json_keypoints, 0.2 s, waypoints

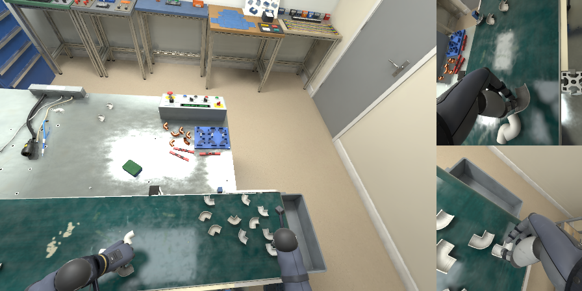R 553 -554 196, 0 22 -98, -7 -97 -22, 4, tips 15 33 124, 15 61 126, 6 43 74, -9 40 66, -22 39 59. L 512 34 190, -12 19 -97, -59 77 23, 0, tips 15 -39 125, 17 -52 126, 7 -44 69, -10 -40 61, -22 -40 56. Base. Camera 492 -205 1011, 55 -13 -83, -4 -99 13
{"right": {"points": [553.0, -580.2, 312.9, 553.5, -542.1, 198.5, 551.9, -565.4, 193.3], "thumb": [15.0, 33.3, 124.0], "index": [15.5, 61.1, 125.6], "middle": [6.1, 43.3, 74.0], "ring": [-9.5, 40.0, 66.0], "little": [-21.7, 39.3, 59.2]}, "left": {"points": [526.9, 11.2, 307.2, 506.2, 42.0, 192.7, 518.1, 26.6, 188.1], "thumb": [15.2, -39.5, 124.5], "index": [16.8, -52.2, 125.7], "middle": [6.5, -43.8, 68.8], "ring": [-9.7, -40.5, 61.2], "little": [-21.6, -40.3, 55.6]}, "base": [0.0, 0.0, 0.000]}

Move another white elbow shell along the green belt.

{"right": {"points": [553.0, -580.2, 313.0, 553.5, -541.9, 198.6, 551.9, -565.4, 193.3], "thumb": [14.9, 33.1, 124.0], "index": [15.3, 61.0, 125.6], "middle": [5.7, 43.5, 73.6], "ring": [-9.5, 40.1, 66.2], "little": [-21.5, 39.2, 59.2]}, "left": {"points": [514.7, -26.3, 296.7, 495.9, 5.8, 182.1, 506.9, -10.9, 177.5], "thumb": [15.9, -44.4, 123.1], "index": [17.1, -47.5, 124.0], "middle": [6.5, -43.7, 69.4], "ring": [-9.7, -40.4, 61.7], "little": [-20.9, -39.8, 55.8]}}
